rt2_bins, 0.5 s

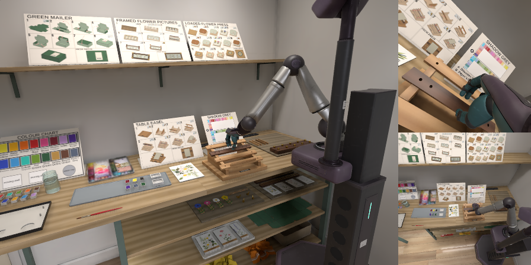R 447 327 128, 24 -5 -97, 97 0 24, 29, tips 15 26 124, 24 68 125, 6 70 125, -10 40 64, -21 39 58. Base. Camera -626 991 580, 88 -38 -27, -40 -91 -4

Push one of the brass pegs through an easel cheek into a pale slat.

0 148 80 204 131 134 128 203 128 127 129 128 128 128 128 127 128 128 128 130 128 127 129 128 128 128
